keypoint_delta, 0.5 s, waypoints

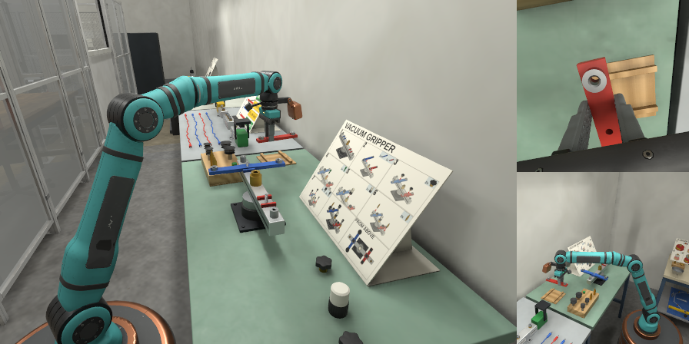R 39 386 1214, 0 100 0, -36 0 93, 29. Camera 513, -1 41 91, 100 2 0

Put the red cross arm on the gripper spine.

R481442330489501525511501471
